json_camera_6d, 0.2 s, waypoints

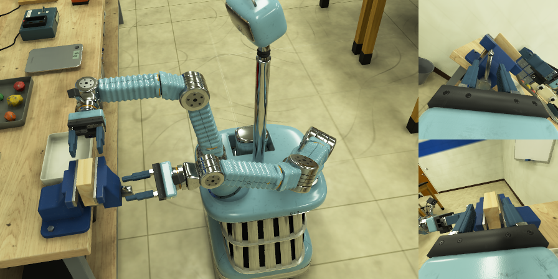R -328 26 1130, 15 75 -64, -99 14 -7, 61. L -215 131 1130, -97 19 -14, -22 -95 24, 42. Camera 1861, -4 -71 -70
{"right": {"position": [-0.328, 0.026, 1.130], "rotation": [-0.037, -0.643, -0.765, -0.987, 0.141, -0.071], "gripper": 0.061}, "left": {"position": [-0.215, 0.131, 1.130], "rotation": [0.083, -0.260, -0.962, -0.222, -0.946, 0.236], "gripper": 0.042}}

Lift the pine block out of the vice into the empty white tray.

{"right": {"position": [-0.326, 0.049, 1.116], "rotation": [-0.035, -0.644, -0.764, -0.988, 0.138, -0.071], "gripper": 0.060}, "left": {"position": [-0.187, 0.125, 1.135], "rotation": [0.080, -0.256, -0.963, -0.221, -0.947, 0.234], "gripper": 0.042}}
